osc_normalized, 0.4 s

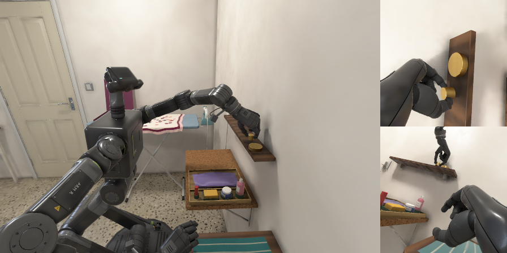R 346 -347 78, 59 64 -49, 49 19 85, 21, tips 15 22 124, 15 72 125, 6 43 74, -10 40 66, -21 39 60. L 618 -110 333, 36 35 -86, -70 71 -1, 9, tips 15 -29 124, 15 -63 125, 7 -44 70, -10 -40 62, -21 -40 56. Base. Camera 339 -771 643, 2 93 -36, 100 -3 -2

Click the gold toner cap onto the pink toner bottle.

[-0.002, -0.001, 0.000, 0.000, 0.000, 0.000, 0.57, 0.000, 0.000, 0.000, 0.000, 0.000, 0.000, 0.000, 0.000, 0.000, 0.000, 0.000, 0.000, 0.000, 0.000, 0.000, -0.062, 0.001, 0.084, 0.000, 0.000, 0.000, 1.00, 0.000, 0.000, 0.000, 0.000, 0.000, 0.000, 0.001, -0.001, -0.024, 0.001, -0.003, -0.022, -0.002, -0.001, -0.018, 0.000, 0.000, 0.000]
